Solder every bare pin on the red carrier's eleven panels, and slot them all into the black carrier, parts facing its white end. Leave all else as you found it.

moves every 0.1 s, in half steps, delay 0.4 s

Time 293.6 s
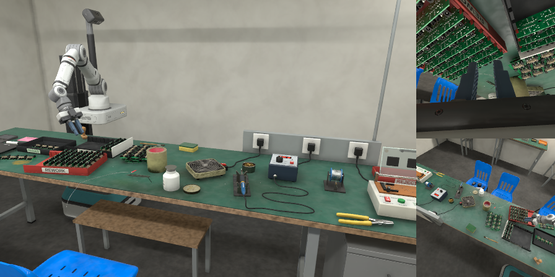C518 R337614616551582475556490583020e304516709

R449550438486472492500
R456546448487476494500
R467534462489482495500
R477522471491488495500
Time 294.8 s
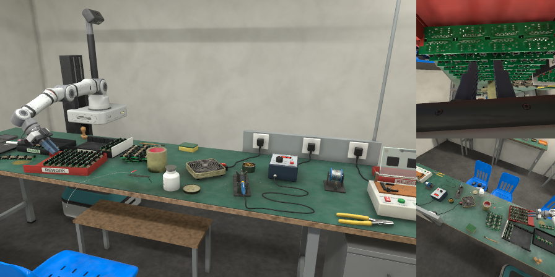C518 R318630592570570487513506599020e288573691

hold
hold
hold
hold
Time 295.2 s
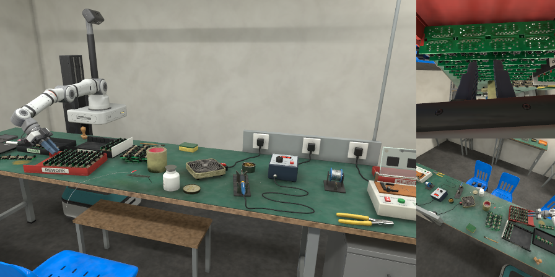C518 R318630592570571487513506599020e288573691

hold
hold
hold
hold
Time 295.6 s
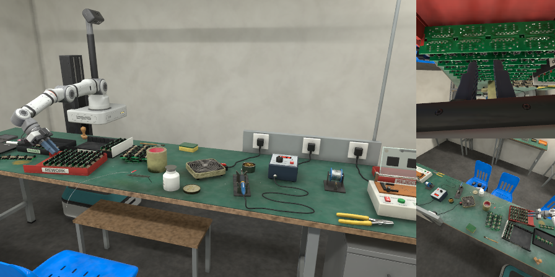C518 R318630592570571487513506599020e288573691

hold
hold
hold
hold
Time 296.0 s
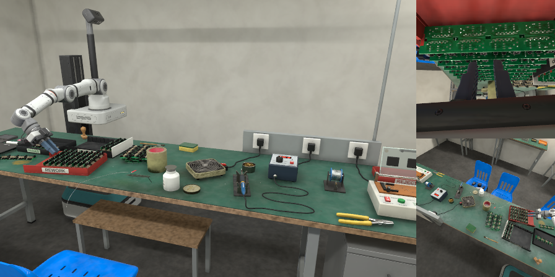C518 R318630592570571487513506599020e288573691

hold
hold
hold
hold
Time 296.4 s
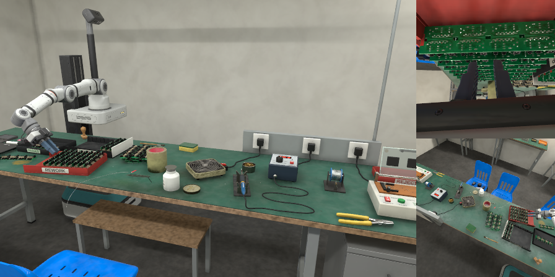C518 R318630592570571487513506599020e288573691

hold
hold
hold
hold
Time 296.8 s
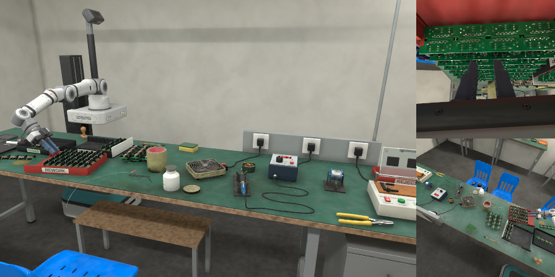C518 R318630592570571487513506599020e288573691

hold
hold
hold
hold
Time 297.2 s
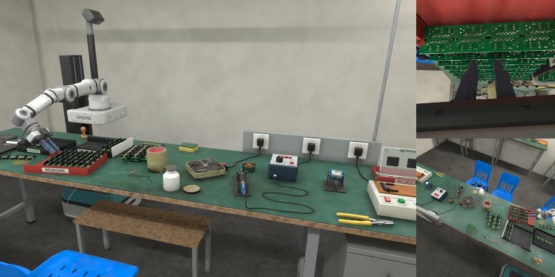C518 R318630592570571487513506599020e288573691

hold
R499500502505512504500
R500500506511524507500
R501494511514530510500
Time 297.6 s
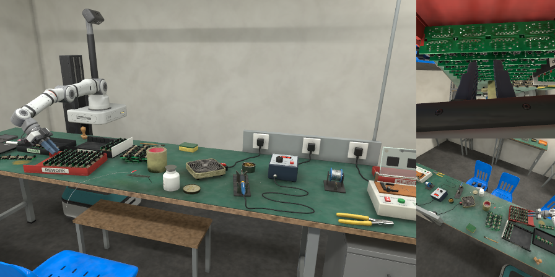C518 R318630592570571487513506599020e288573691

R499498510516530511500
R498498508516530511500
R499498510516532511500
R501498511516532511500
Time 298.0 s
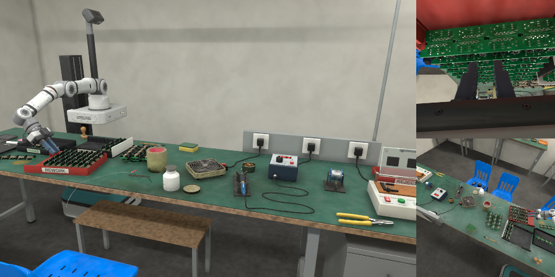C518 R318630592567573484521503598020e289563691

R501498511514532510500
R499498510514532510500
R499498510516530511500
R499500510516530511500
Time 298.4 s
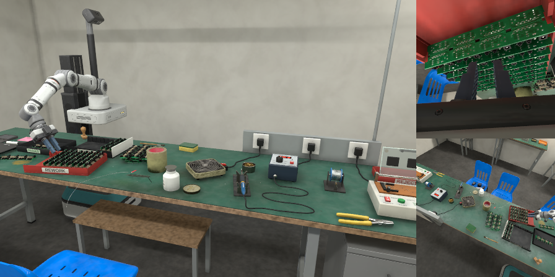C518 R318630595556580478543494590020e292549694

R499500510516532511500
R501498513516532511500
R501498513516530511500
R501498513516530511500
